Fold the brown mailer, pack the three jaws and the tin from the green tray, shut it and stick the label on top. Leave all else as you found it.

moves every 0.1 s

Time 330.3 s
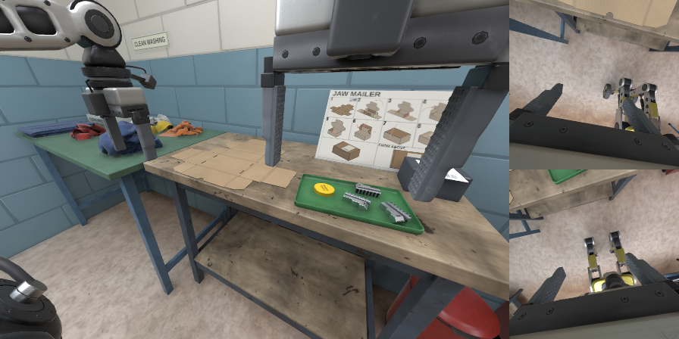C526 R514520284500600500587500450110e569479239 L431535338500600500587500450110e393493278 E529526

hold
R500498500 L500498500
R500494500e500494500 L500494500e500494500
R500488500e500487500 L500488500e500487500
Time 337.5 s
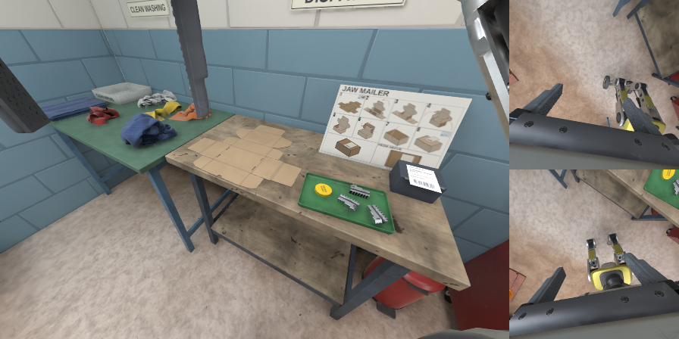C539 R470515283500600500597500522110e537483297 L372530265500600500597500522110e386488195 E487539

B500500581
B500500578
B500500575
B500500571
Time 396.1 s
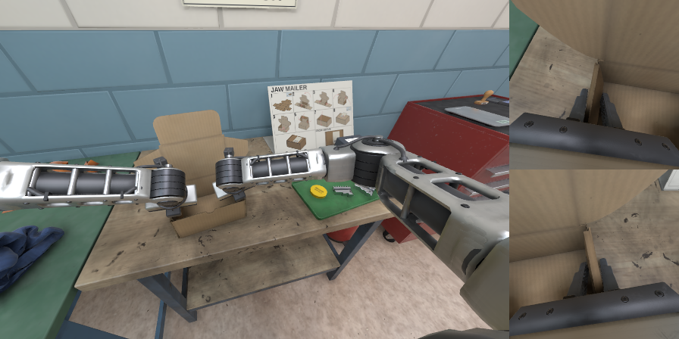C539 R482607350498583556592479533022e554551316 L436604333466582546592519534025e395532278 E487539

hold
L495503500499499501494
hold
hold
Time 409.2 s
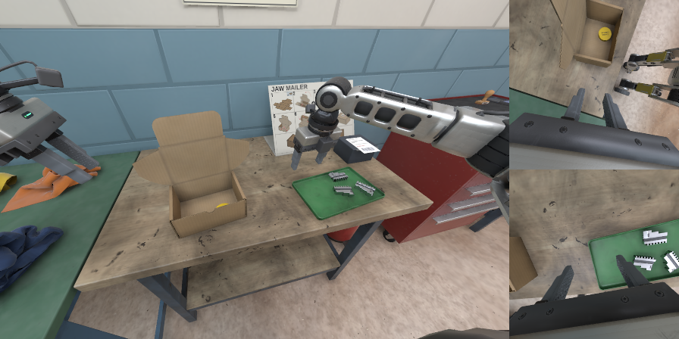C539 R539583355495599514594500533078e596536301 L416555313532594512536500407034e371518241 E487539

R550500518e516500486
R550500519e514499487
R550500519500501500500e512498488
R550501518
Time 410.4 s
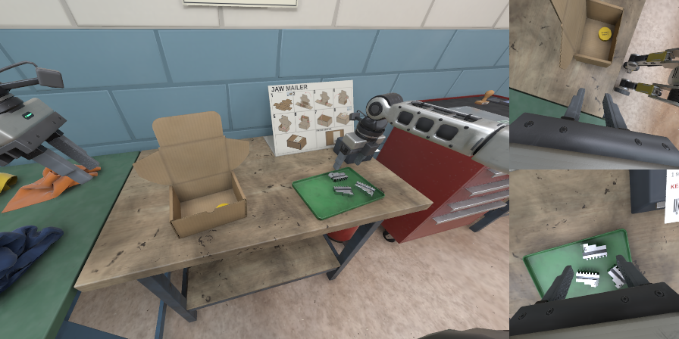C539 R577593367496599514595500530078e605538292 L416555313532594512536500407034e371518241 E487539

R499513503500502500500
R499527505500503500500
R500534505499503500500
R500532503
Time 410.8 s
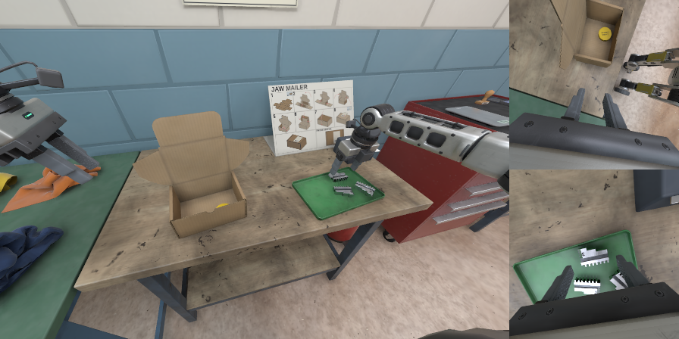C539 R577601368496599514596500527078e604541293 L416555313532594512536500407034e371518241 E487539

R500525501
R500517500
R500508500
hold
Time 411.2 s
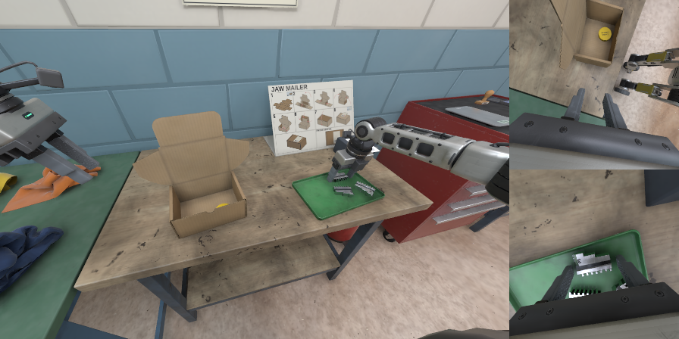C539 R577610368496599513596500526078e602544294 L416555313532594512536500407034e371518241 E487539

R500500500
R500500500500500500466
hold
hold
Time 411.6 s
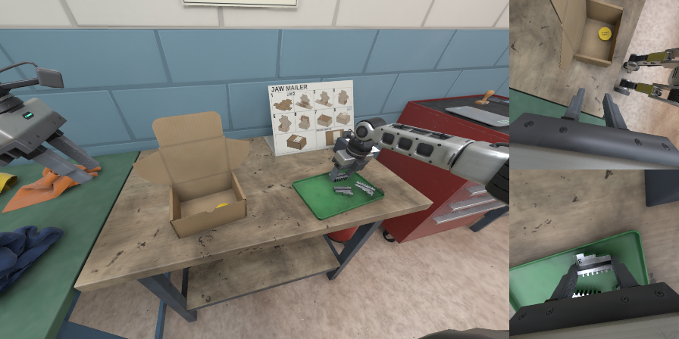C539 R577610368496599513596500526059e602544294 L416555313532594512536500407034e371518241 E487539

hold
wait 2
R500477500e503489499
R500453500
R498439500
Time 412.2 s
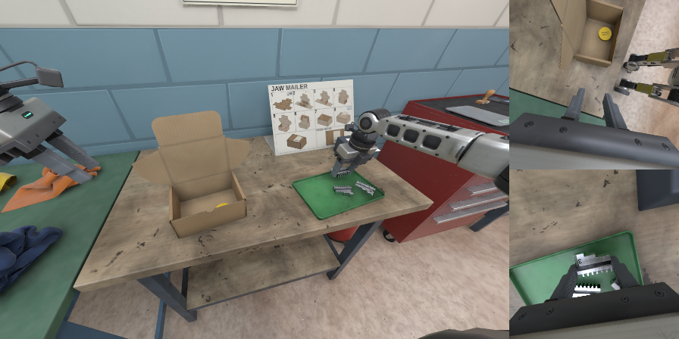C539 R577601368496599514596500526059e603540293 L416555313532594512536500407034e371518241 E487539

R492443497
R477459491
R460476485500499500500
R449489481
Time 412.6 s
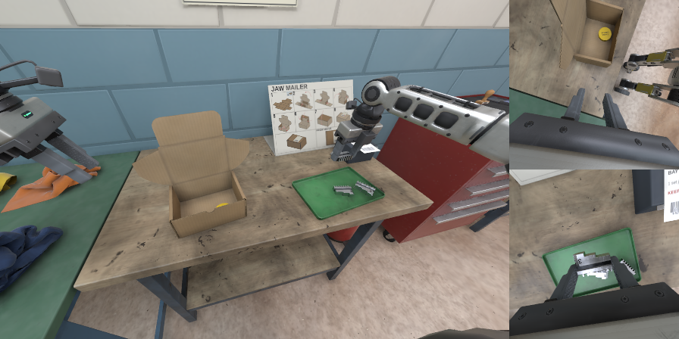C539 R568583365496599514596500527059e603536294 L416555313532594512536500407034e371518241 E487539

R446496480500498500500e492497508
R446500480e488497512
R447500480500498500500
R446500480
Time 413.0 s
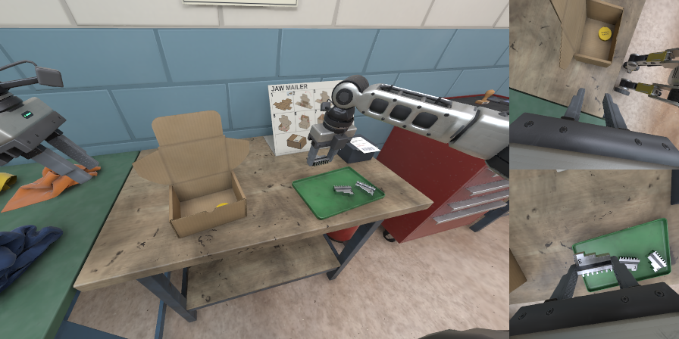C539 R545582357496599514596499529059e598535299 L416555313532594512536500407034e371518241 E487539

R446499480
R447499480500499501500
R447499480500498501500
R446500479500498500500e467499519
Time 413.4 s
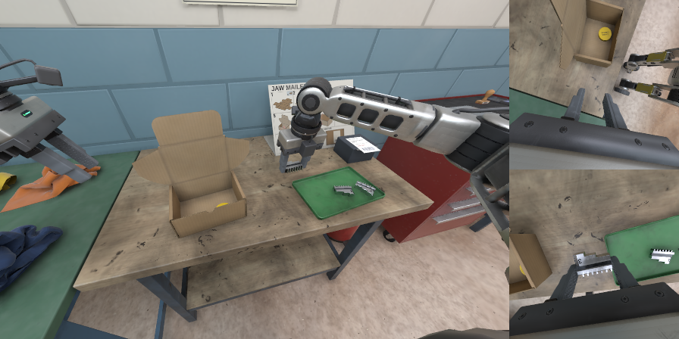C539 R522582348496599514595500531059e588536307 L416554313532594512536500407034e371518241 E487539

R446500479500498500500e465497518
R446499480
R447499480500499500500
R447499480500498500500
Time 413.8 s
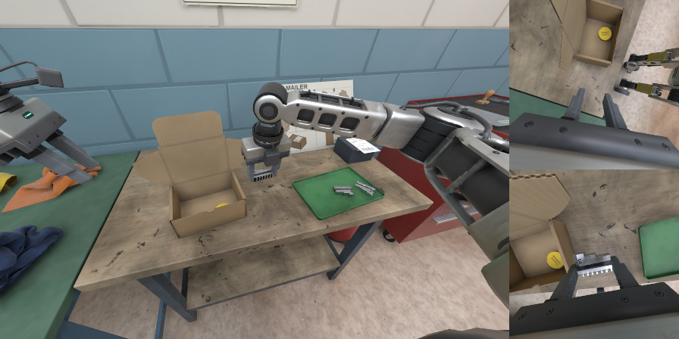C539 R502583341496599514595500532059e571536314 L416555313532594512536500407034e371518241 E487539

R447499480
R446499480500499501500
R446499480500498501500e451495504
R446499480
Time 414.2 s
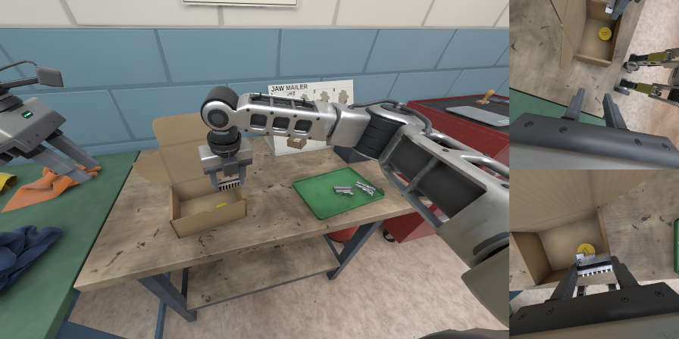C539 R476582331495599513594500535059e550535318 L416554313532594512536500407034e371518241 E487539

R449502481
R460517484500499500500
R473535488
R483548491500499501500
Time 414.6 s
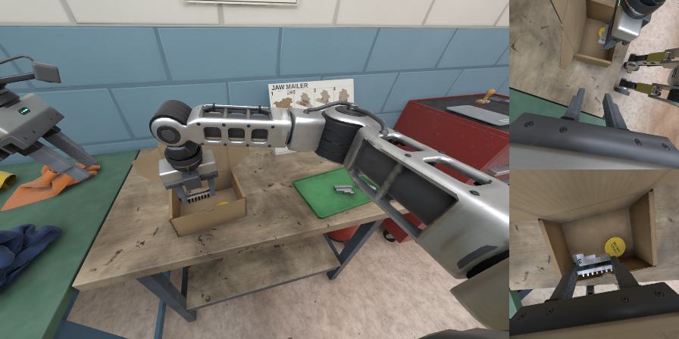C539 R460586325496599513593499536059e533537316 L416553313532594512536500407034e372517242 E487539

R489551491
R495542494e494520495
R499528498e498510497
R500517500e499506498
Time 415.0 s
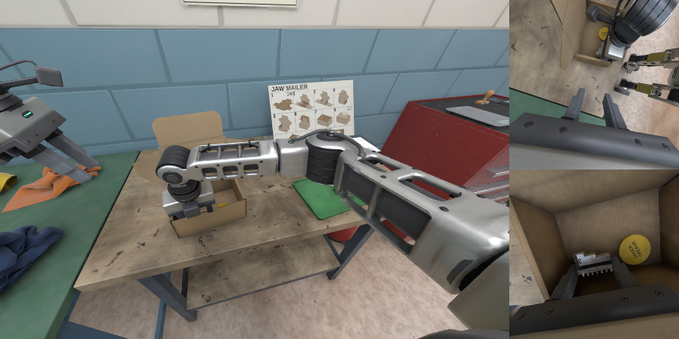C539 R455607322495599513593500537059e530547314 L416555313532594512536500407034e371518241 E487539

R500512499500500500510
R500505500500500500509
hold
hold
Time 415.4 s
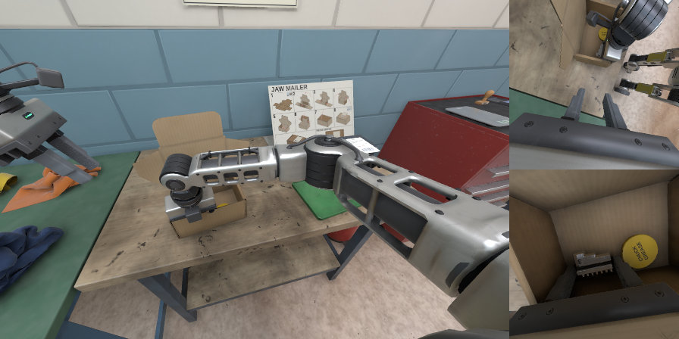C539 R455611322495599513593500537068e530549314 L416555313532594512536500407034e371518241 E487539

hold
hold
R502477502
R505454505
R506443506
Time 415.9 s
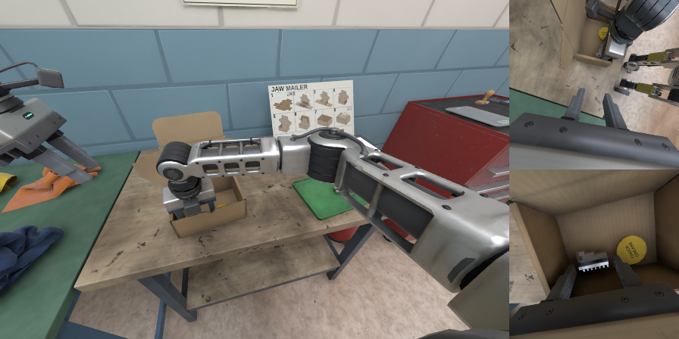C539 R456601323495599513593500537068e531545315 L416555313532594512536500407034e371518241 E487539

R509448506500499500500
R521459507500495500500
R536473509500491500490e536483507
R547487511500488500500e549492505
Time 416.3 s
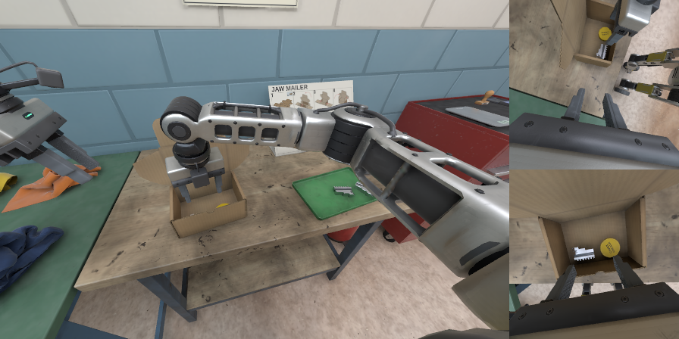C539 R465584326494599513590500543063e541536317 L416555313532594512536500407034e371518241 E487539

R552496512500486499500e553499502 Le500500500
R554501513500485499500e555503497
R554502513500485499500e554503493 Le501503502
R554500513500485500500e553501489
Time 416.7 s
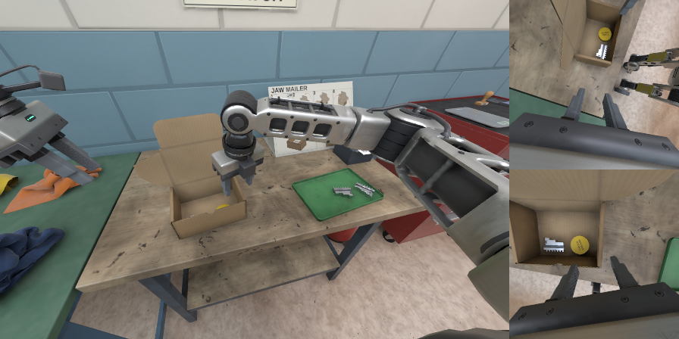C539 R488583331491599512579500561058e564537316 L416556313532594512536500407034e371518241 E487539

R554501512499485500500e552501485
R553499513499485500500
R554500512500485499500
R554500512500485499500
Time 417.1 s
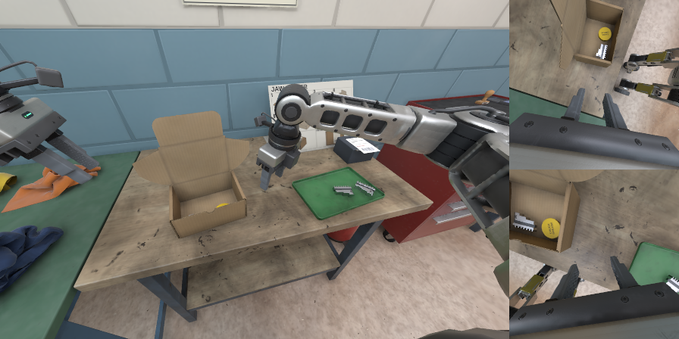C539 R511582336489599509564500577058e585536308 L416555313532594512536500407034e371518241 E487539

R554500513500485500500
R554500513500485500500
R554500513500485499500
R554500512500485499500
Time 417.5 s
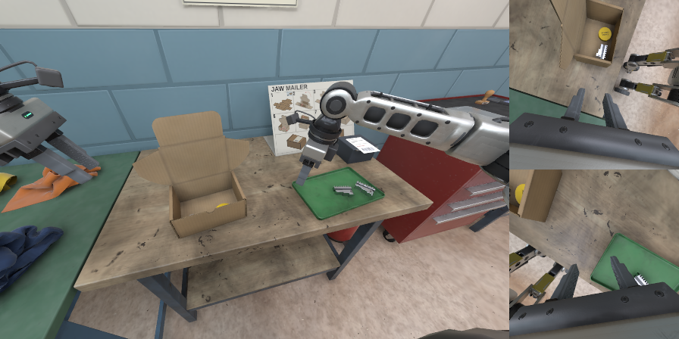C539 R534583342487599506545500589058e600537297 L416555313532594512536500407034e371518241 E487539

R554500513500485500500
R554501513500484500500
R554500513500484499500e516495481
R554501512500485499500
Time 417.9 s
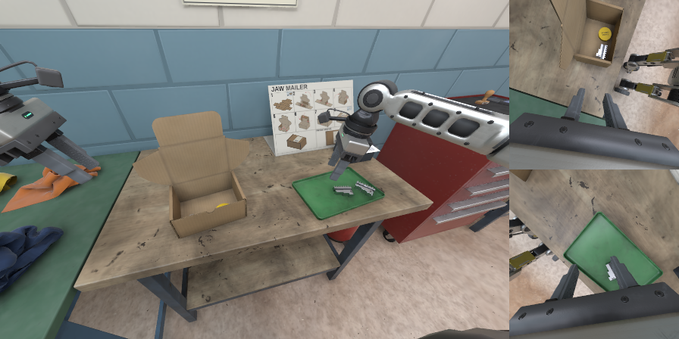C539 R557583347486599503524500597058e608536288 L416555313532594512536500407034e371518241 E487539

R551504512501485500500
R539519508500484500500
R525530505500485500500
R513526502500490499500
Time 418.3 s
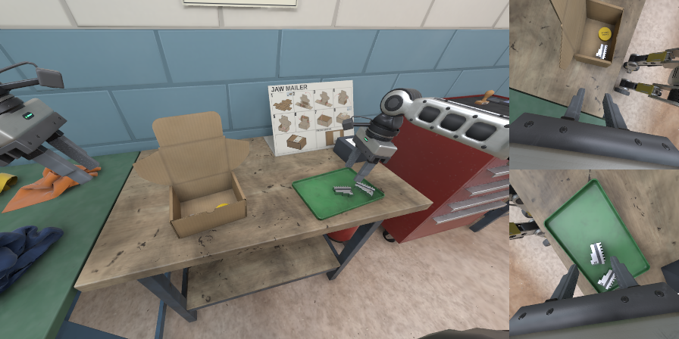C539 R574590350485599500502501600058e611537284 L416555313532594512536500407034e371518241 E487539

R506514501
R502505500501499500500
R500501500
hold
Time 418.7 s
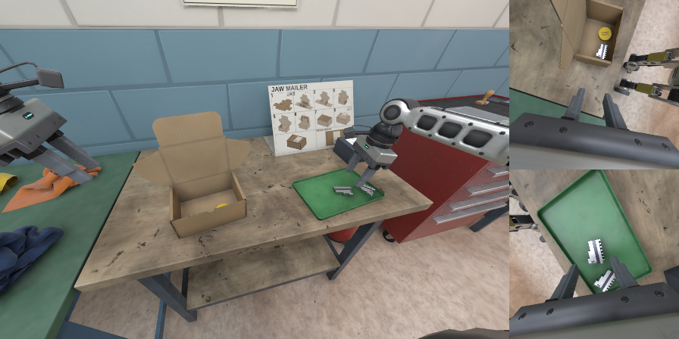C539 R576594350485599500499500600058e611538284 L416555313532594512536500407034e371518241 E487539

hold
hold
R498513500
R496527501
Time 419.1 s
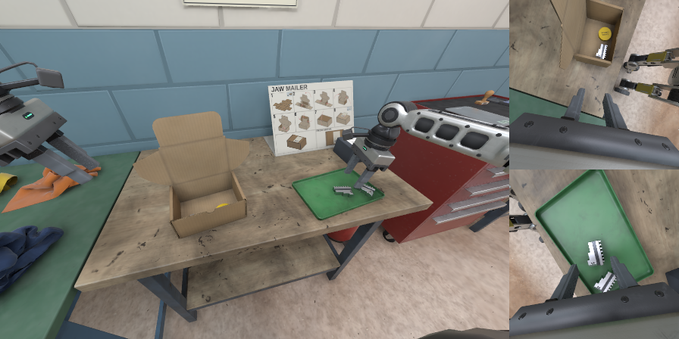C539 R575597350485599500499500600058e611538284 L416555313532594512536500407034e371518242 E487539

R496534501
R498532500
R499525499
R500517500
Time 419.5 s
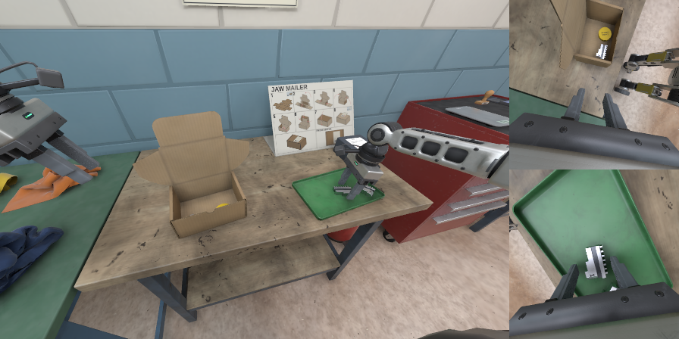C539 R574609350485599500499500600058e610542285 L416555313532594512536500407034e371518241 E487539

R500508500
R500503500
hold
R500500500500500500466
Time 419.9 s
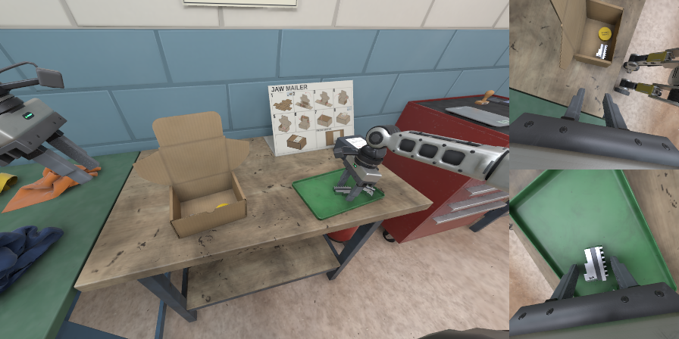C539 R574610351485599500499500600058e610542285 L416555313532594512536500407034e371518241 E487539

hold
hold
hold
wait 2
R500477500
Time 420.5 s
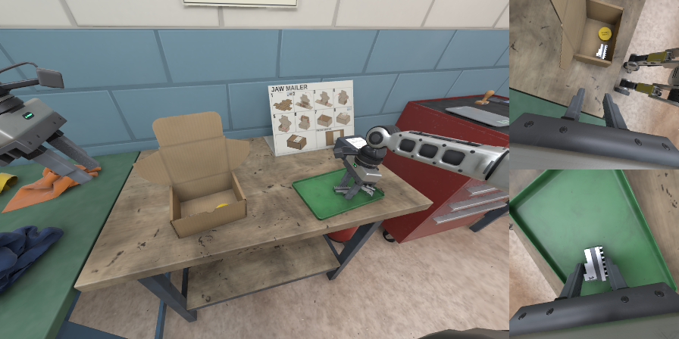C539 R574610350486599499499500600039e610542285 L416555313532594512536500407034e371518241 E487539

R500453500
R498441500e503483499
R493445499
R478459497500506500500
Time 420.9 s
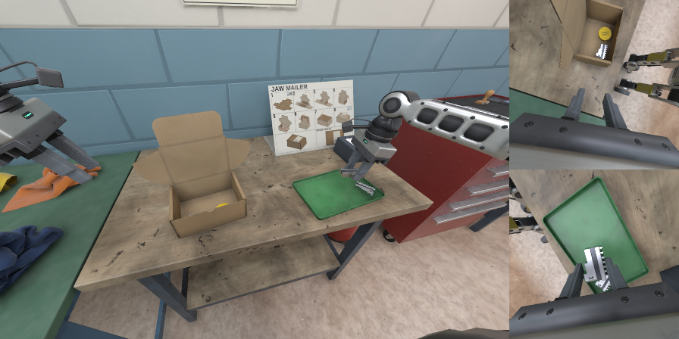C539 R572587350485599500500500600039e611537284 L416555313532594512536500407034e371518241 E487539

R461474495500512500500
R450488493500515500500
R446496493500516500500
R445500492499516500500
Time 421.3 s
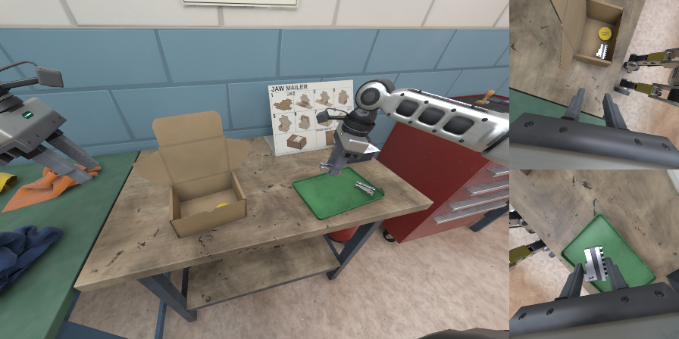C539 R551582347487599503522500598039e607536290 L416555313532594512536500407034e371518241 E487539

R445500492500516500500e480499522
R444499492500516501500e477497523
R445499492500516501500
R445499493500516500500
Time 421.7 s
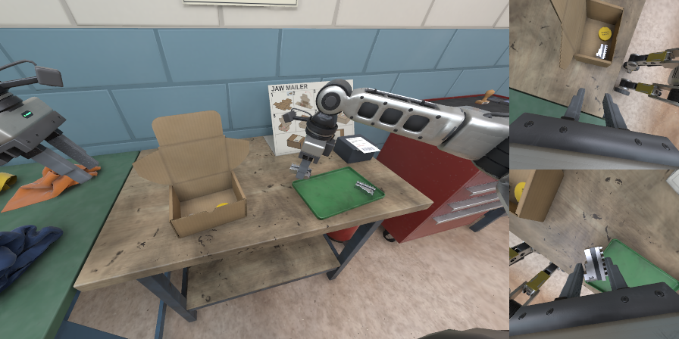C539 R528582344487599506544500590039e596536300 L416555313532594512536500407034e371518241 E487539

R445499493500517500500
R445499492500517500500
R445500492500516501500
R445499492500516501500
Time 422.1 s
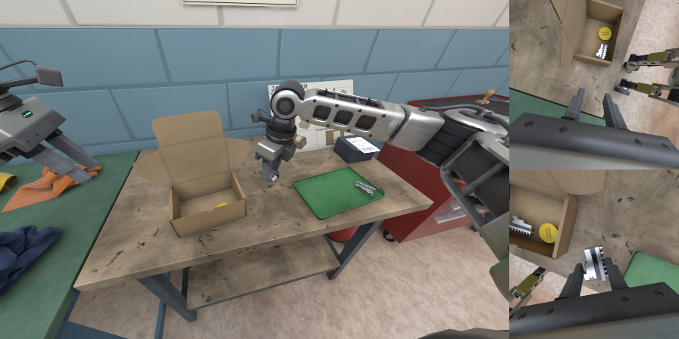C539 R504582341489599509564500577039e580536311 L416555313532594512536500407034e371518242 E487539

R446499492500516500500e454498516
R445499492500516500500e451496513
R445500492500516500500e447495510
R445500492500516501500
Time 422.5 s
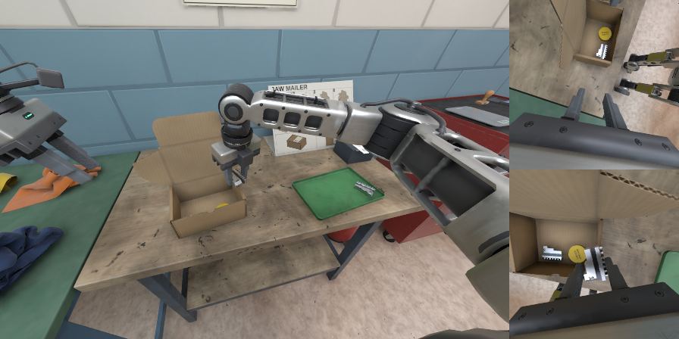C539 R481582338492599511580500560039e558535317 L416555313532594512536500407034e371518241 E487539

R445499493501516501500
R445498492501516501500
R448502492500515500500
R461518495500512500500
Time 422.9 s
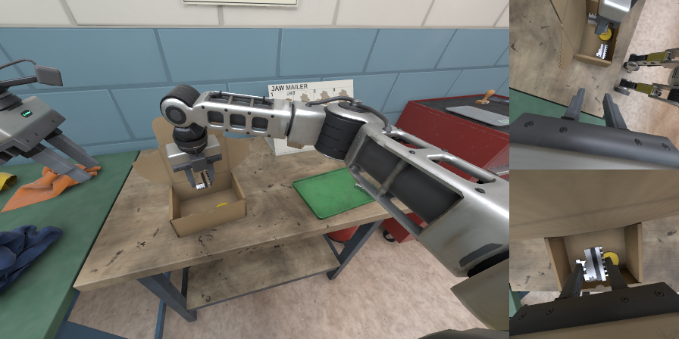C539 R458583335495599513591500541039e534535316 L416554313532594512536500407034e372518242 E487539

R474536498500507500500
R483548501500503501500e482521493
R486550503
R492541503
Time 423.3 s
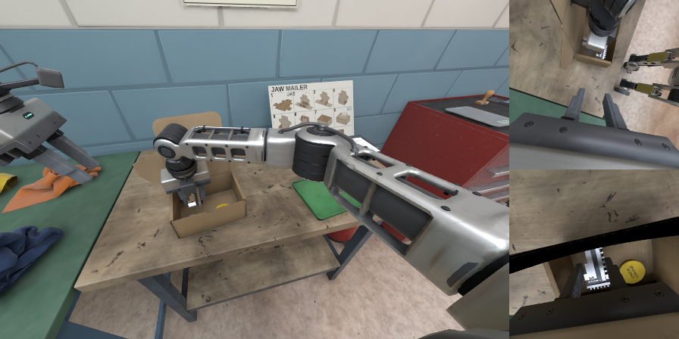C539 R451601335495599513593500536039e524543313 L416555313532594512536500407034e371518241 E487539

R497530501
R500518501
R501511500500500500510
R501505500501500500509
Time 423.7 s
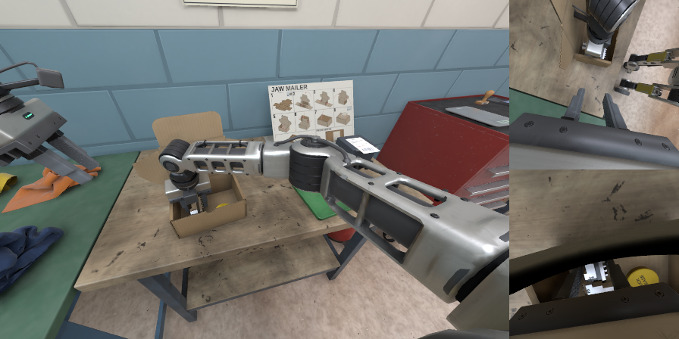C539 R450611336495599513593500536049e523548311 L416555313532594512536500407034e371518241 E487539

hold
hold
hold
hold
R503478499
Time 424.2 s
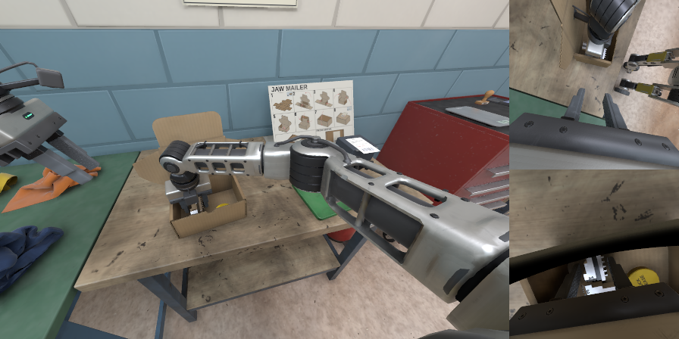C539 R450610335495599514593500536048e523549311 L416555313532594512536500407034e371518241 E487539

R507456499
R509445498e511469509
R512448498e514472507
R523458501499498499500e521478508
